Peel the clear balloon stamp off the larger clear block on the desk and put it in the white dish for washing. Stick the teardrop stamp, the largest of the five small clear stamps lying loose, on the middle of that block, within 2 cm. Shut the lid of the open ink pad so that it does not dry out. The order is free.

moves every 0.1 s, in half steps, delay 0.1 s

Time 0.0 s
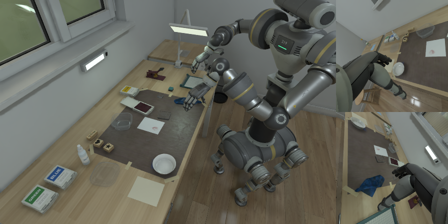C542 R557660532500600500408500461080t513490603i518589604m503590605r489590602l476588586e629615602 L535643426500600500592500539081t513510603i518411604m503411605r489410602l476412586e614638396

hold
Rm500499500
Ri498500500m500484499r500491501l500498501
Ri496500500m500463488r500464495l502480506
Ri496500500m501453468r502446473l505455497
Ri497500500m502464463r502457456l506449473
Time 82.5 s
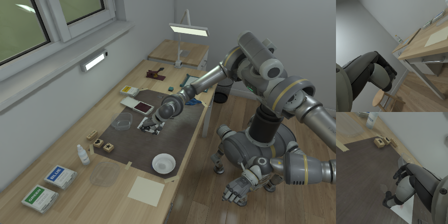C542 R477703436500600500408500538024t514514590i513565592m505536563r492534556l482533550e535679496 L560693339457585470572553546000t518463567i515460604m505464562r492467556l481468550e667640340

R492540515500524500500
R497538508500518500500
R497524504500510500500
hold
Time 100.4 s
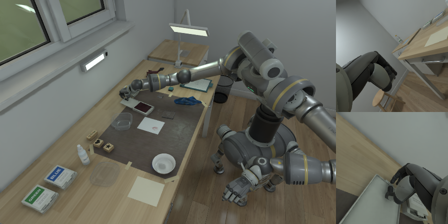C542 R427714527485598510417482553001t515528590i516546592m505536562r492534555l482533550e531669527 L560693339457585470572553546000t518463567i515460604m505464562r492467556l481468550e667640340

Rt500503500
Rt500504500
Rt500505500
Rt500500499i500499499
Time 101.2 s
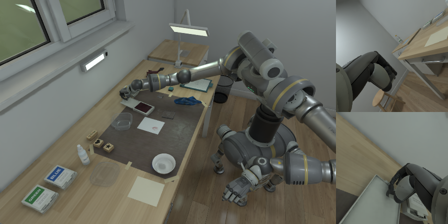C542 R427714527485598510417482553000t515531590i516542591m505536560r492534554l482533549e531669527 L560693339457585470572553546000t518463567i515460604m505464562r492467556l481468550e667640340

Rm500500497r500500498l501500498
Rr500500498l500500498
Rm500500497r499500498l500500498
Rt501504498m500500497r499500498l500500498
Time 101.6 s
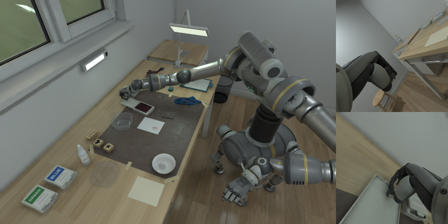C542 R427714527485598510417482553000t515531590i517542591m505537557r492534551l482533546e531669527 L560693339457585470572553546000t518463567i515460604m505464562r492467556l481468550e667640340

R500496500
R500488500499498503500
R502476499503500505500m500501499r500501499l500501499
R505466497504500507500
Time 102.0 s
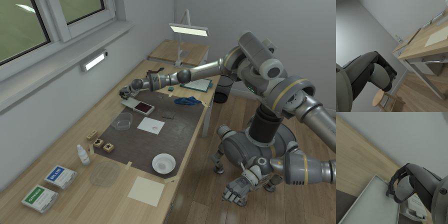C542 R427711527483598510417480553000t515531590i517542591m505537554r491534549l482533545e532670529 L560693339457585470572553546000t518463567i515460604m505464562r492467556l481468550e667640340

R510460493505500509500
R514456493505500509500
R517456489505500509500e509502531
R521458489506500508500e509500531
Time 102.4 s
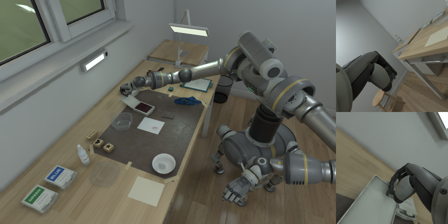C542 R430702525477596514419473552000t515531590i517542591m505537554r492534549l482534544e534671535 L560693339457585470572553546000t518463567i515460604m505464562r492467556l481468550e667640340

R524462485506500508500
R524466485505500509500
R518478491504500507500
hold
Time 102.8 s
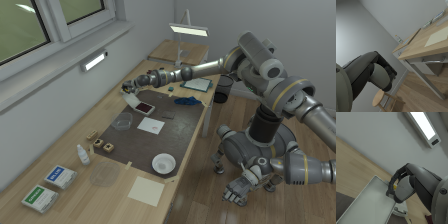C542 R434695523471594518421466550000t515531590i517541591m505537554r492534549l482534544e536672540 L560692339457585469572553546000t518463567i515460604m505464562r492467556l481468550e667640340

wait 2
Ri500497499r500501499
Rt500502499i500499499r500501500
Rt500499500i501500500r500499500
Ri500501500r500499500
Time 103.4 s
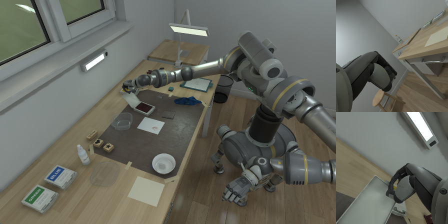C542 R434695523471594518421466550000t515531590i517541591m505537554r492535549l482534544e536672540 L560693339457585470572553546000t518463567i515460604m505464562r492467556l481468550e667640340

Rt500497500i499505501m500499503r500500502l500500501
Rt500494501i499509501m500500505r500500503l500499503
Rt499494501i498510501m500499506
Rt500496500m500500505l500500503
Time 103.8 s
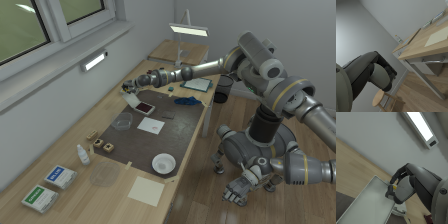C542 R434695523471594518421466550004t515526591i516550592m505537558r492534551l482533547e536672540 L560693339457585470572553546000t518463567i515460604m505464562r492467556l481468550e667640340

Rt500499500i499503500r500500502
Rt500501500m500500502
Rt500502500r500500502l500500501
Rr500500502
hold
Rr500500502l501499501
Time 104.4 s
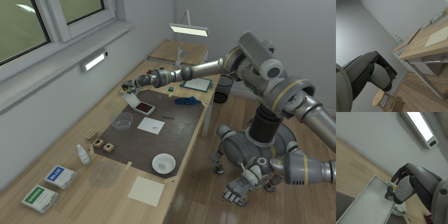C542 R434695523471594518421466550005t515526591i515553592m505536562r492534554l481534549e536672540 L560693339457585470572553546000t518463567i515460604m505464562r492467556l481468550e667640340

R502486499497500495500r500500501
R504464498493500486500
R504448495490500480500
R506448495489500479500
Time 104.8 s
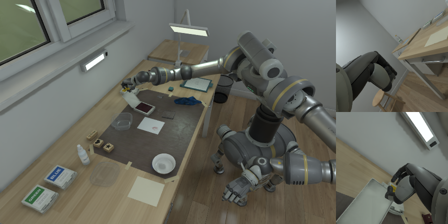C542 R435688522479597513418475552005t515527591i515553592m505536562r492534555l482533550e534668539 L560692339457585469572553546000t518463567i515460604m505464562r492467556l481468550e667640340

R505464497492500484500
R502484499
hold
hold
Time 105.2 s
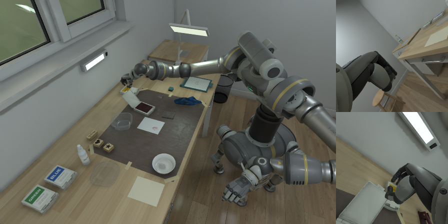C542 R436683521486599509417483552005t515527591i515553592m505536562r492534555l482533550e532665537 L560693339457585470572553546000t518463567i515460604m505464562r492467556l481468550e667640340

hold
Rt504501501i499503502m500500502
Rt522512501i498521507m499502515r500499507l500500501
Rt536527494i500545504m497528540r498510532l499500514
Rt535540483i504557491m498573534r495547544l493521535
Rt517546472i506542486m499588507r494583521l484557529
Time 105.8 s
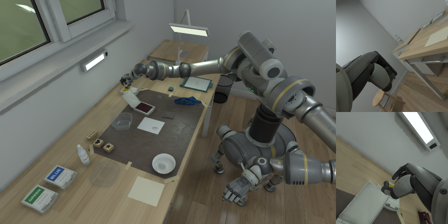C542 R436683521486599509417483552011t544542591i513585600m504548593r491535577l482531558e532665537 L560693339457585470572553546000t518463567i515460604m505464562r492467556l481468550e667640340

Rt497538474i508524485m501565484r495576495l484568506
Rt491522484i505507494m501520489r499537488l489543493
Rt495508493i503499501m501502497r500510493l498513493
Rt498502499i500483509m500490506r501497502l499502498
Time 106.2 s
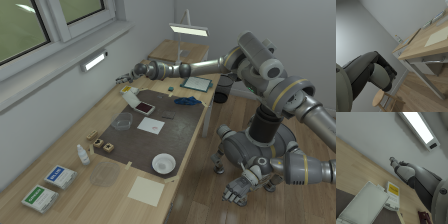C542 R436683521486599509417483553023t550585562i521618584m504624591r485615588l466596578e532665537 L560693339457585470572553546000t518463567i515460604m505464562r492467556l481468550e667640340

Rt502497503i498465510m500472509r501483508l501494503
Rt503495505i498458501m500456505r503464507l504479505
Rt504495505i499470497m500462498r502461501l506470503
Rm500476493r502470494l506471496
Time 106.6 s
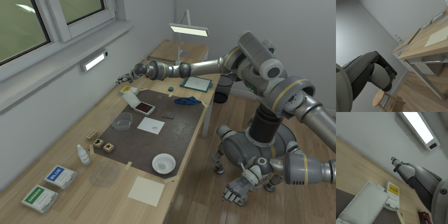C542 R436683521486599509417483553000t552582565i520577593m504586600r488588597l469582583e532665537 L560693339457585470572553546000t518463567i515460604m505464562r492467556l481468550e667640340

Ri500494497
hold
Rr500498498l501497498
R495514503501500497500l500498499
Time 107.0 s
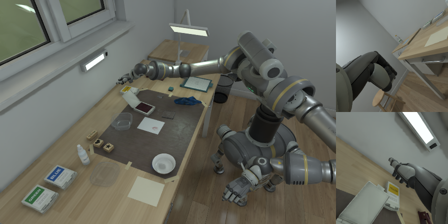C542 R436683521486599509417483553000t554580567i520568588m504571594r489567590l473559578e532665537 L560693339457585470572553546000t518463567i515460604m505464562r492467556l481468550e667640340

R485536506503500492500r500499499
R479552507502500487500
R479558507502500487500
R492558502502500490500
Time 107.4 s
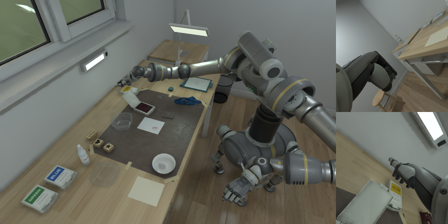C542 R433692523493599511416488552000t554581567i520568588m504571594r489566589l473558577e530665532 L560693339457585470572553546000t518463567i515460604m505464562r492467556l481468550e667640340

R512554492503500494500
R526546484
R532538479e516526519
R533514481
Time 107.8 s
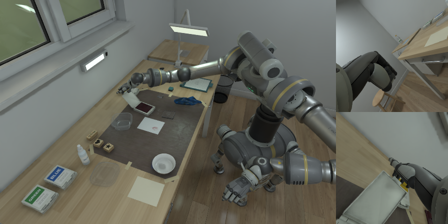C542 R436703520497599512415491552000t554581567i520568588m504571594r489566589l473558577e532670532 L560693339457585470572553546000t518463567i515460604m505464562r492467556l481468550e667640340

R530482484499500498500
R530462484
R533458481
R535462480
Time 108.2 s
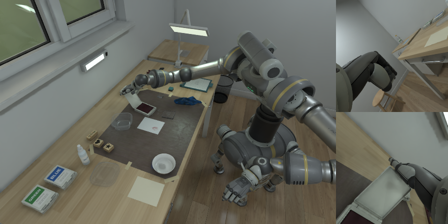C542 R443699516497599512415491552000t554581567i520568588m504571594r489566589l473557577e534671536 L560692339457585469572553546000t518463567i515460604m505464562r492467556l481468550e667640340

R538464478
R530476484
R514490493
hold
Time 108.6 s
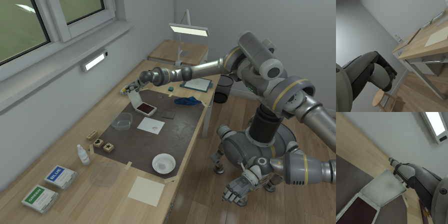C542 R450692512497599512415491552000t554581567i520568588m504571594r489566589l473557577e535671538 L560693339457585470572553546000t518463567i515460604m505464562r492467556l481468550e667640340

hold
hold
R505498497
R512498494
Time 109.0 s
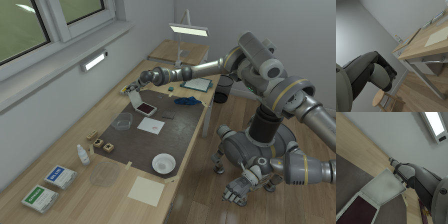C542 R450692512497599512415491552000t554581567i520568588m504571594r489566589l473557577e535671538 L560693339457585470572553546000t518463567i515460604m505464562r492467556l481468550e667640340

R516496492
R518496491
R519498488
R519498488
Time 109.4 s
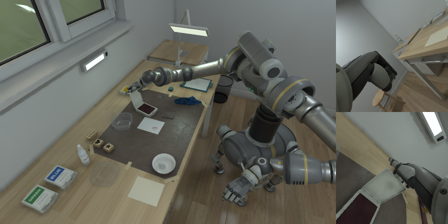C542 R454692510497599512415491552000t554581567i520568588m504571594r489566589l473557577e536672539 L560693339457585470572553546000t518463567i515460604m505464562r492467556l481468550e667640340

R512498492
hold
hold
L485498528500506500500
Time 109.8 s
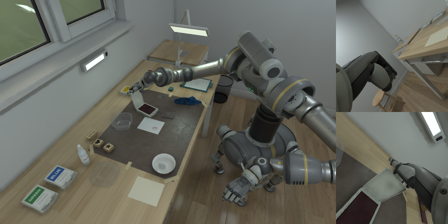C542 R455691509497599512415491552000t554581567i520568588m504571594r489566589l473557577e537673539 L560693339457585470572553546000t518463567i515460604m505464562r492467556l481468550e667640340

L468496560500514500500
L458494580501518502500
L454494589501520502500
L452494595501522502500
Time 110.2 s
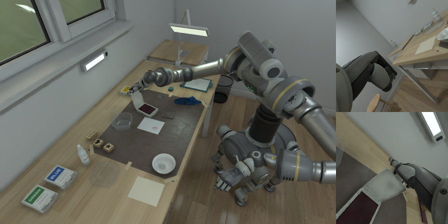C542 R455691509497599512415491552000t554581567i520568588m504571594r489566589l473557577e537673539 L552691355453585476576553537000t518463567i515460604m505464562r492467556l481468550e660649339

L449494594501522502500
L449494594501522502500e437550504
L451494593501522502500e431546506
L451494593500522500500e430546512
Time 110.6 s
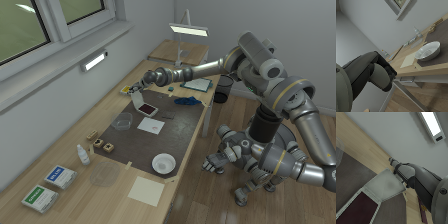C542 R455691509497599512415491552000t554581567i520568588m504571594r489566589l473557577e537673539 L541690376449584484581554524000t518463567i515460604m505464562r492467556l481468550e646660341

L451494593500522500500e425546516
L451492593501522502500e422542520
L449496594501520502500e421540525
L449498592501518502500e417538532
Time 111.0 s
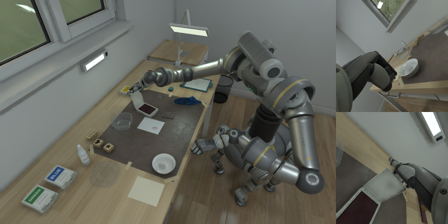C542 R455691509497599512415491552000t554581567i520568588m504571594r489566589l473557577e537673539 L531689397446584493583554511000t518463567i515460604m505464562r492467556l481468550e629670346

L451502593501518502500e418536538
L449506592501516502500e419536544
L447506593501514502500e420532550
L449508592501512502500e423526556
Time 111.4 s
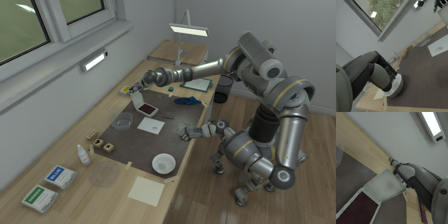C542 R455691509497599512415491552000t554581567i520568588m504571594r489566589l473557577e537673539 L520690419445583500583555501000t518463567i515460604m505464562r492467556l481468550e611678356

L450510591499512503500e427522558
L449510592499514503500e429518559
L449510592500514500500e433514562
L449508592500512500500e437510566
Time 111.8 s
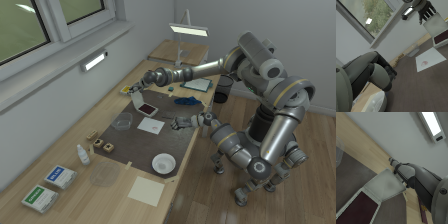C542 R455691509497599512415491552000t554581567i520568588m504571594r489566589l473557577e537673539 L509692439444583505583556493000t518463567i515460604m505464562r492467556l481468550e596682369

L449508594501512502500e440506567
L449508592501514502500e443502568
L448510590501514502500e448498570
L448508590501512502500e450494573
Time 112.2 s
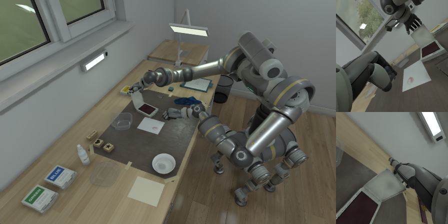C542 R455691509497599512415491552000t554581567i520568588m504571594r489566589l473557577e537673539 L498694460444582511581557485000t518463567i515460604m505464562r492467556l481468550e584682385

L449510589501512502500e455492575
L448520579500510500500e464494573
L447526563500506500500e464484566
L449530549e464470552
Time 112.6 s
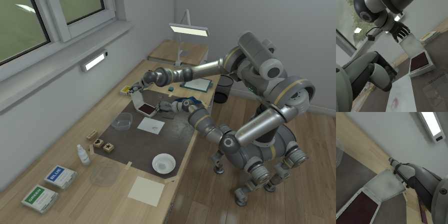C542 R455691509497599512415491552000t554581567i520568588m504571594r489566589l473557577e537673539 L487698478445582515580557479000t518463567i515460604m505464562r492467556l481468550e575680401

L454534537501502502500e468466546
L462536527e480482544
L470536520e493500542
L483536511e500510530
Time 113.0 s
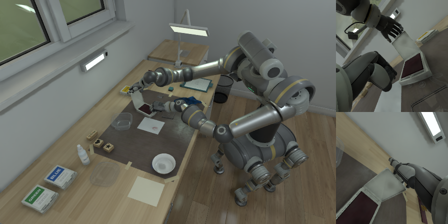C542 R455691509497599512415491552000t554581567i520568588m504571594r489566589l473557577e537673539 L478706485445582515579557479000t518463567i515460604m505464562r492467556l481468550e571676412

L495528503
L500514500
L502504499
hold
